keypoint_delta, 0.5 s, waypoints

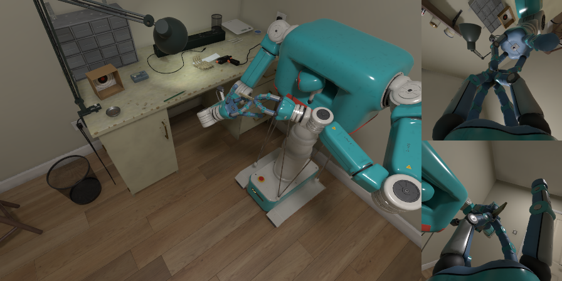R 143 531 624, 73 -63 -27, -24 13 -96, 2, tips 0 -8 123, 83 0 118, 0 8 123, -85 0 118. L 168 515 613, -90 -3 43, 1 99 10, 4, tips 0 9 123, 5 0 123, 0 -8 123, -6 0 123. Camera 1540, 0 77 64, 100 -1 0

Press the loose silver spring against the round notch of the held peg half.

R498500501499500495501499504t500505497i500500500m500493496r497500497 L500500500500495500501504501t502481487i483500489m505525482r511503494
